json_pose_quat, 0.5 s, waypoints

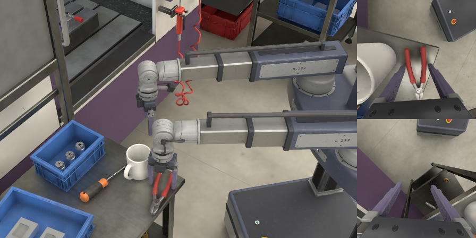R 648 -208 806, 0 0 -100, 0 100 0, 80. L 653 65 806, 0 0 -100, -90 44 0, 64. Camera 852 1006 2067, -18 -68 -71, -97 22 3
{"right": {"position": [0.648, -0.208, 0.806], "rotation": [0.001, 0.000, -1.000, 0.000], "gripper": 0.080}, "left": {"position": [0.653, 0.065, 0.806], "rotation": [0.001, -0.527, 0.850, 0.000], "gripper": 0.064}}

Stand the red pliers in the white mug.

{"right": {"position": [0.648, -0.208, 0.810]}, "left": {"position": [0.653, 0.065, 0.810], "rotation": [0.001, -0.522, 0.853, 0.000], "gripper": 0.044}}
